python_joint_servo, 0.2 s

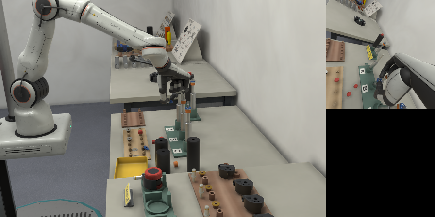R joints 19 16 101 -118 -65 106, 628 -48 186, 2 2 -100, 66 75 3, 6, tips 25 46 155, 25 82 158, 9 64 89, -14 61 79, -31 59 72. Torso joints 397. Base. Camera 425 -1483 701, 11 93 -35, 99 -13 -3
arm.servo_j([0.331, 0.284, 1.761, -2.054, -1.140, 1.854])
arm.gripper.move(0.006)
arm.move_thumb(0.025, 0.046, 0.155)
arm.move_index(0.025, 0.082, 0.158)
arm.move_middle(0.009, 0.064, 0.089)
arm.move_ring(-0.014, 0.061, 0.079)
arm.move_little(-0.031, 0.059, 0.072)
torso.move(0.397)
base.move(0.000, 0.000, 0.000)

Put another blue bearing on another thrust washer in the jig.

arm.servo_j([0.307, 0.334, 1.610, -2.070, -1.206, 1.973])
arm.gripper.move(0.000)
arm.move_thumb(0.025, 0.056, 0.151)
arm.move_index(0.028, 0.072, 0.152)
arm.move_ring(-0.015, 0.061, 0.079)
arm.move_little(-0.030, 0.059, 0.073)
